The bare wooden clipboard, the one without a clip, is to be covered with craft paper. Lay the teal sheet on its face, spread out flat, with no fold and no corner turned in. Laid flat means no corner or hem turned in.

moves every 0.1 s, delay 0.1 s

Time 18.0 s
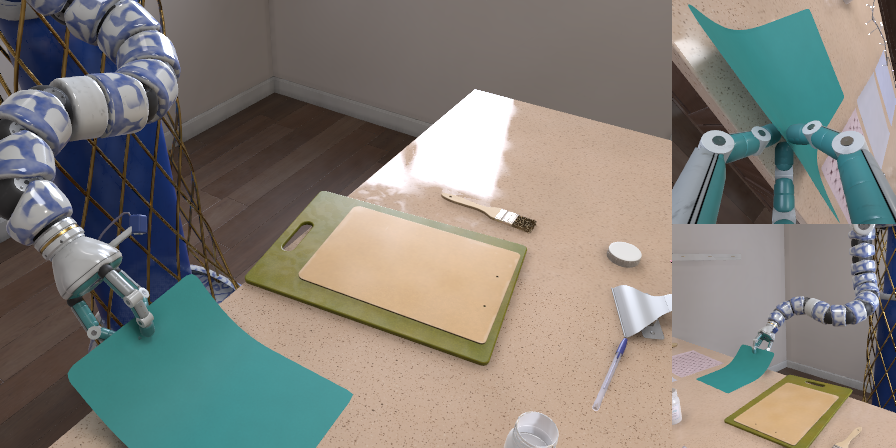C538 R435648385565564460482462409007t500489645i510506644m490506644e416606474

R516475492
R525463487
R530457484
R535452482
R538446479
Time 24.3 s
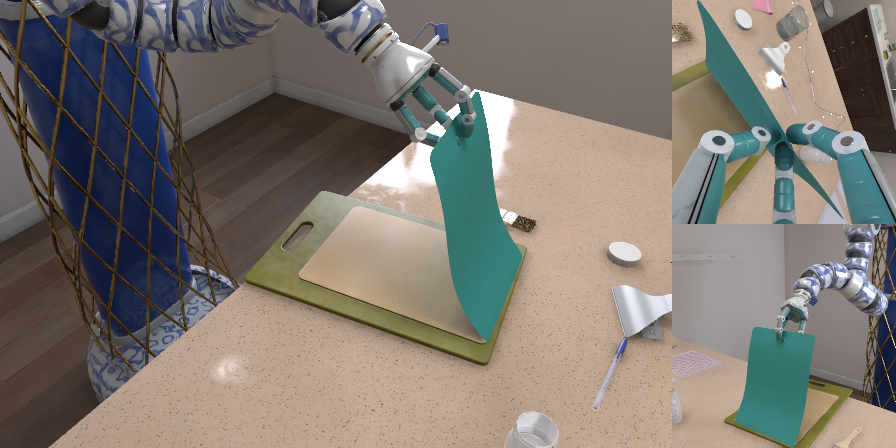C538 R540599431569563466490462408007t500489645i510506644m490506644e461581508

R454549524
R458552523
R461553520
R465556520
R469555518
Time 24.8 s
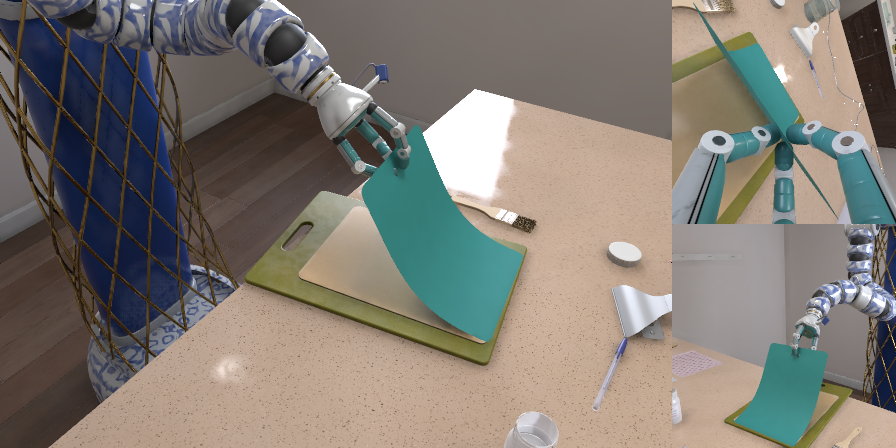C538 R521619441569564466490462408007t500489645i510506644m490506644e445592523

R472553515
R476549513
R478547512
R482541510
R484538509
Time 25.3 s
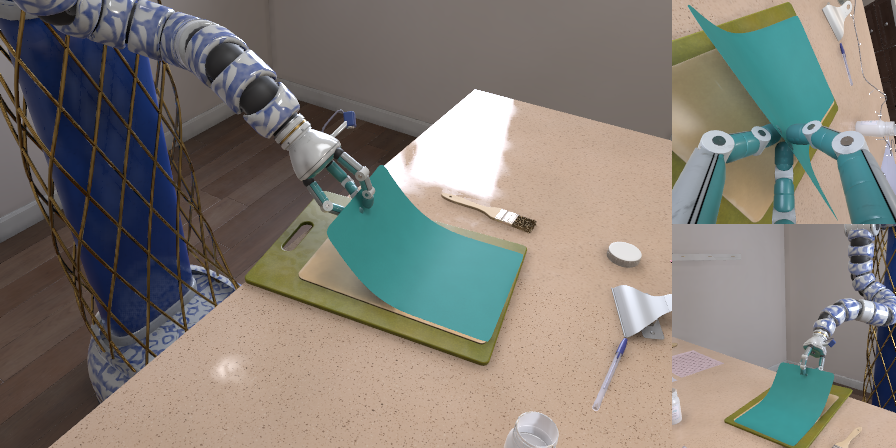C538 R510641447569564465490461408007t500489645i510506644m490506644e431604530

R487532507
R490527505
R494518505
Rt500499502i501501503m499500503
R499503502
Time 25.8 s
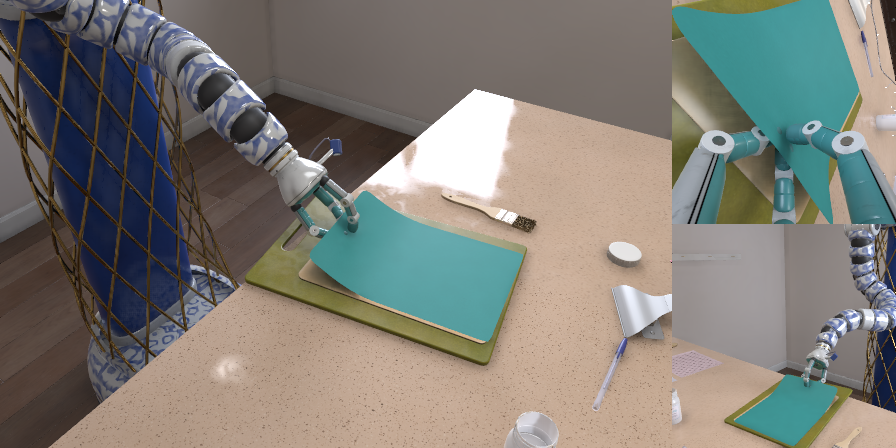C538 R505655449569564465490461408007t500489645i510506644m490506644e424611532

Rt500498501i503502502m497501502
Rt500504499i496497498m504498498
R500499501t500505498i495497497m505497497
hold
hold
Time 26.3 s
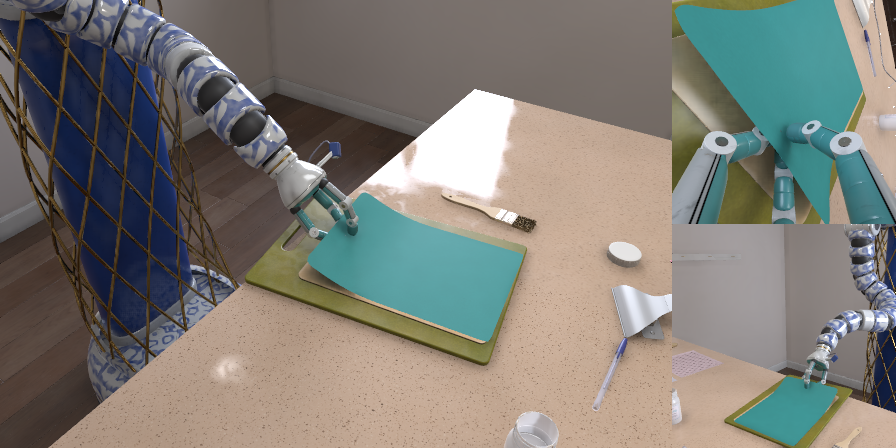C538 R505656449569564465490462408004t500490645i509505645m491505645e424611532

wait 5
R500499501
Rt500499500i499500500m500501500
R500498501t500493501i505503501m494504501
Rt500487502i510506502m489507502
R498498502t500487501i511506501m489507502
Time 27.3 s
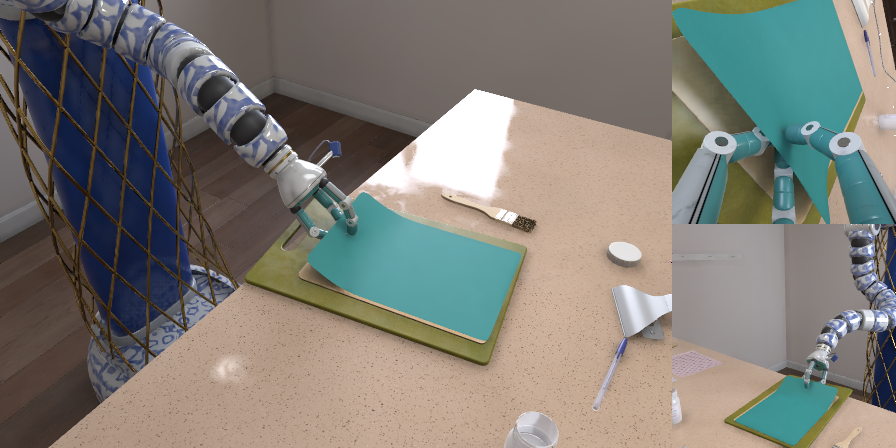C538 R505655449568564465490462408008t500488645i510506645m490506645e424611532

R497499503500500501500i508505501
R493499505501500502500t500497500
R490499506502500504500
R486498509503500506500
R482497510504500509500
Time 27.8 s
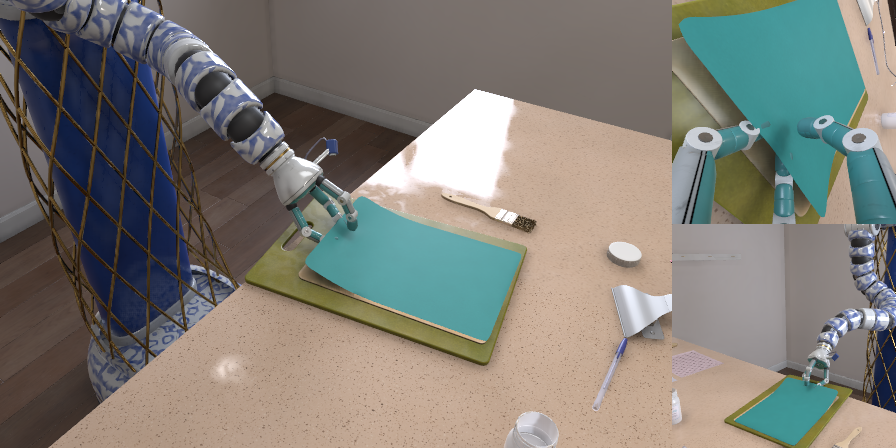C538 R502655451567566466491462408030t500477646i520512646m480511647e424610533

R482493510505500512500e504488500
R484487508506500514500e510487495
R490477506507500514500
R495466503507501513500
R499458500506501512500
